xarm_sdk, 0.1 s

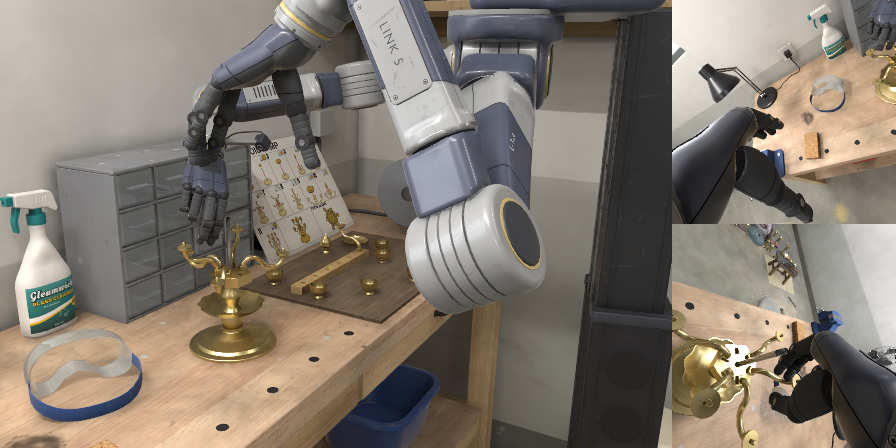R 570 40 206, 21 16 -96, -59 81 1, 21, tips 15 29 124, 24 65 125, 6 65 126, -10 41 66, -21 39 59. L 322 374 413, 0 0 -100, -100 0 0, 96, tips 15 12 123, 21 -106 124, 4 -106 125, -13 -107 122, -28 -104 102. Base. Camera 47 1016 536, 27 -92 -28, -96 -28 0
right.set_servo_cartesian([569.7, 40.4, 206.4, 179.5, 15.2, -144.2])
right.set_gripper_position(187)
right.move_thumb(14.9, 28.9, 124.4)
right.move_index(23.6, 64.9, 125.1)
right.move_middle(5.9, 65.2, 125.6)
right.move_ring(-9.7, 40.7, 66.3)
right.move_little(-21.4, 39.1, 59.5)
left.set_servo_cartesian([321.8, 374.3, 413.3, 179.9, -0.2, -90.0])
left.set_gripper_position(850)
left.move_thumb(15.0, 12.0, 123.1)
left.move_index(21.1, -105.7, 124.2)
left.move_middle(4.0, -106.2, 125.3)
left.move_ring(-12.5, -106.9, 121.5)
left.move_little(-28.1, -104.4, 102.2)
base.move(0.0, 0.0, 0.0)

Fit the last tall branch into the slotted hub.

right.set_servo_cartesian([587.8, 12.3, 218.0, 181.7, 14.0, -155.4])
right.set_gripper_position(186)
right.move_thumb(15.1, 29.6, 124.4)
right.move_middle(5.9, 65.3, 125.6)
right.move_ring(-9.8, 40.7, 65.8)
right.move_little(-21.2, 39.1, 59.4)
left.set_servo_cartesian([321.8, 373.8, 413.2, 179.9, -0.1, -90.0])
base.move(-0.3, -0.1, 0.0)
